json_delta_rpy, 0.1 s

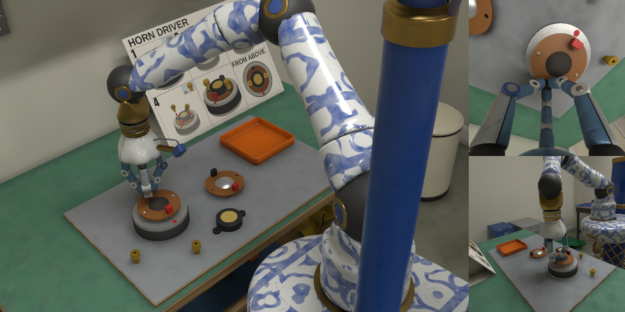R 554 92 86, 0 -1 -100, 0 100 -1, 6, tips 0 -11 146, 10 5 146, -10 5 146. Base. Camera -289 537 834, 63 -51 -59, -66 -75 -5

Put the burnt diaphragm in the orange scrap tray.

{"arm": {"position": {"x": -0.2, "y": -2.0, "z": 6.3}, "grip": 0.00}}
